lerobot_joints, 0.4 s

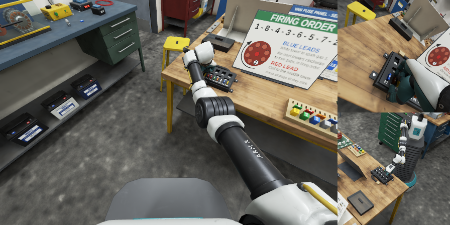R joints 67 -7 31 -28 -66 44, 739 -210 29, 0 0 -100, 83 -56 0, 17, tips 17 24 106, 17 69 107, 6 43 73, -10 40 65, -21 39 59. Torso joints 301. Base. Camera 103 -3 531, 59 -1 -81, -1 -100 0
{"j1.pos": 67.1, "j2.pos": -6.9, "j3.pos": 31.2, "j4.pos": -27.8, "j5.pos": -66.2, "j6.pos": 44.1, "grip.pos": 18, "thumb_x.pos": 17.5, "thumb_y.pos": 23.7, "thumb_z.pos": 105.8, "index_x.pos": 17.1, "index_y.pos": 68.8, "index_z.pos": 106.8, "middle_x.pos": 6.4, "middle_y.pos": 43.3, "middle_z.pos": 73.4, "ring_x.pos": -9.9, "ring_y.pos": 40.0, "ring_z.pos": 64.7, "little_x.pos": -21.4, "little_y.pos": 38.9, "little_z.pos": 58.5, "t1.pos": 301.0, "forward.pos": 0.0, "left.pos": 0.0, "turn_left.pos": 0.0}

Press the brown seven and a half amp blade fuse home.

{"j1.pos": 67.1, "j2.pos": -6.8, "j3.pos": 31.0, "j4.pos": -27.7, "j5.pos": -66.2, "j6.pos": 44.1, "grip.pos": 7, "thumb_x.pos": 17.3, "thumb_y.pos": 25.9, "thumb_z.pos": 106.8, "index_x.pos": 17.4, "index_y.pos": 68.6, "index_z.pos": 108.0, "middle_x.pos": 6.4, "middle_y.pos": 43.3, "middle_z.pos": 73.6, "ring_x.pos": -9.9, "ring_y.pos": 40.2, "ring_z.pos": 65.4, "little_x.pos": -21.4, "little_y.pos": 39.5, "little_z.pos": 59.2, "t1.pos": 301.0, "forward.pos": 0.0, "left.pos": 0.1, "turn_left.pos": 0.0}
